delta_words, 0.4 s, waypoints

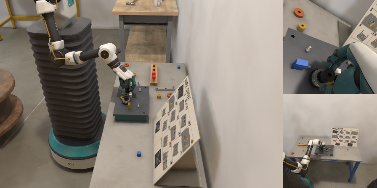R -81 789 1206, -1 100 -1, 92 1 -38, 31, tips 15 24 124, 24 70 126, 6 70 125, -10 41 64, -22 40 58. Base. Camera 1696, 0 57 82, 100 0 0

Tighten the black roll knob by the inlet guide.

R up 2 tipaway 1 ccw 51t500500500i499499500m500500500r500499502l501500501 B500500500
